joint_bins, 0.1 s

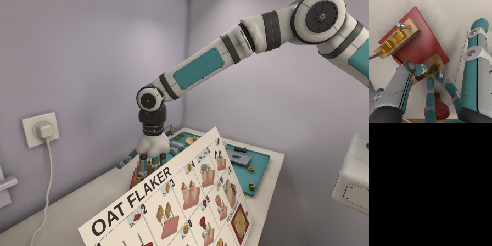R joints -36 50 74 -1 56 -103, 592 378 873, 0 -1 -100, -75 66 -1, 21, tips 0 -18 146, 108 -35 133, 11 15 147, -11 15 146, -112 -36 130. Torso joints 661. Base. Camera 166 722 1259, 62 -70 -36, -73 -68 4

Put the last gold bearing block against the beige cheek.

128 125 128 128 131 128 35 128 128 128 129 128 127 128 128 128 128 128 128 128 128 128 128 128 128 128
